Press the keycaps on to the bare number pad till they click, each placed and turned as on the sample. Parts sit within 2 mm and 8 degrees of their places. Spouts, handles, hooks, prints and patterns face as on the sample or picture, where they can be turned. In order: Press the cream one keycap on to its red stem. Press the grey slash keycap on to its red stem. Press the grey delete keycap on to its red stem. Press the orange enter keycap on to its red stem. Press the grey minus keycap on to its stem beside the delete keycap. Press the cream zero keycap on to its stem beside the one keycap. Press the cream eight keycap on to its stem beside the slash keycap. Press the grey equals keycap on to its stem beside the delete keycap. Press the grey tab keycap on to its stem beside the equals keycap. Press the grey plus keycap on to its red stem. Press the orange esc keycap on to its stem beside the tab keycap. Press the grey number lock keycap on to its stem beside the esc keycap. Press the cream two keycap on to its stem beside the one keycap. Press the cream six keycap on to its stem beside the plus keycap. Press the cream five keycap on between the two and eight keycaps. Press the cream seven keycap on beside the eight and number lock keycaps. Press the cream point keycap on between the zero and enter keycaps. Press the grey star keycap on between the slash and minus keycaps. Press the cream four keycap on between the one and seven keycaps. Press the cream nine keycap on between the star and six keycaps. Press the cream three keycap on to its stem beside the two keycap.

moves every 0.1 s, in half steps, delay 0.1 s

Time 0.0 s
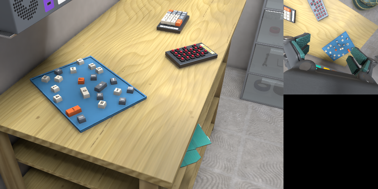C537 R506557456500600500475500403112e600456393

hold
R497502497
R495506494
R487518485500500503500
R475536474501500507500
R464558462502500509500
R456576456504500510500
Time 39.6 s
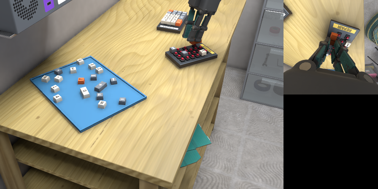C537 R546620487477597488544500410015e640485453

R499508501
R499512501
R500512500
R499508499
R500504497
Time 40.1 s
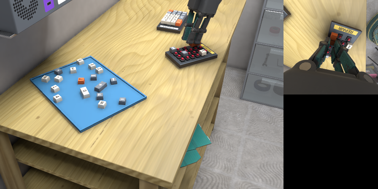C537 R546623488477597488544500410015e639486454

R500500497500500500510
R500500497500500500506
hold
R500500500
R500498500
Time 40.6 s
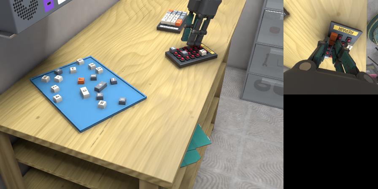C537 R546624488477597488544500410021e639486454

hold
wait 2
R497492497
R496488496
R495490497
R495496497
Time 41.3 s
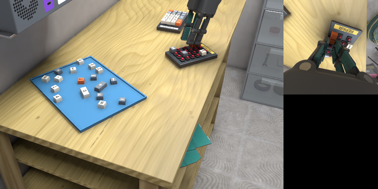C537 R546623488477597488544500410021e639486454

hold
hold
R500498497500500500479
hold
hold
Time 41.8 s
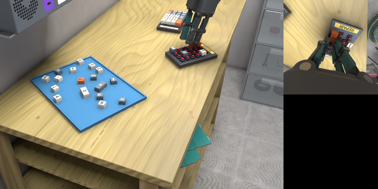C537 R545622488477597488544500410018e638486454

hold
R500500500
R500504500
R501512499
R500518497
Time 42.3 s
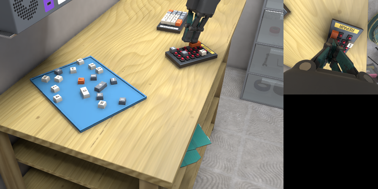C537 R545623488477597488544500410000e638486454

R497524497
R497532497500500500500
R497538497
R497538497
hold
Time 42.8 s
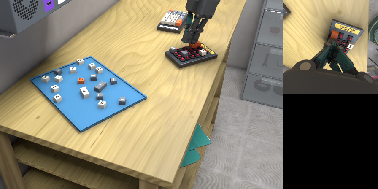C537 R545623487478597490544501410000e636486453

hold
R501516499
R501498499
R501490499
R496482493499498501519
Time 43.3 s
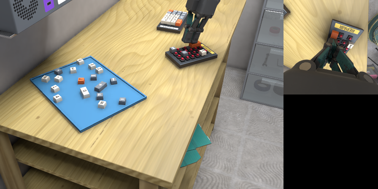C537 R545623488477597489544500410000e637486453

R484478476500492500500
R470478457500484500500
R452486430500474500500
R436492410501466501500
R427498399500460500500
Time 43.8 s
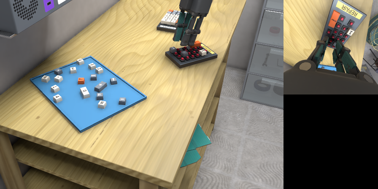C537 R537619476479597485557500418025e635484452

R426500395500460500500
R424500393500458500500
R426498395500458500500
R426498395499458501500
R426500395499460501500
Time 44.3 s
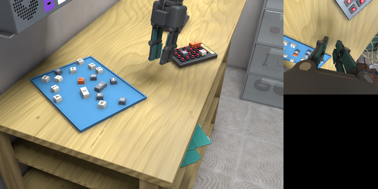C537 R516619449487597479584500445025e618486448

R427504396499460501500
R427510396499458501500
R429516402499462501500
R436518410500466503500
R457516434501476501500
